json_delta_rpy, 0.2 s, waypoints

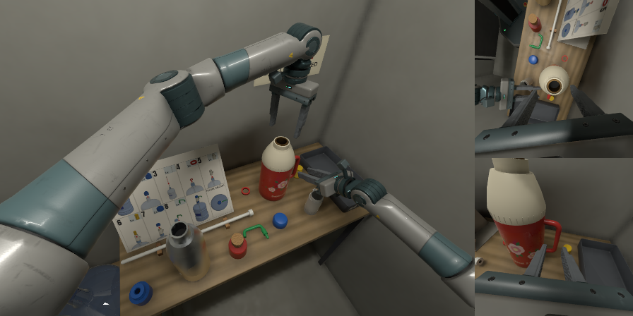R 697 -207 142, 70 48 -53, 56 -83 -1, 38. L 699 -87 358, 0 0 -100, 59 81 0, 85. Base. Camera 138 7 765, 70 8 -71, 12 -99 0

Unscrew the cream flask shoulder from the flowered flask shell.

{"right": {"position": {"x": 5.3, "y": -2.1, "z": -1.0}, "rotation": {"roll": -0.1, "pitch": -0.4, "yaw": -1.4}}, "left": {"position": {"x": -0.5, "y": 0.0, "z": 0.1}}}
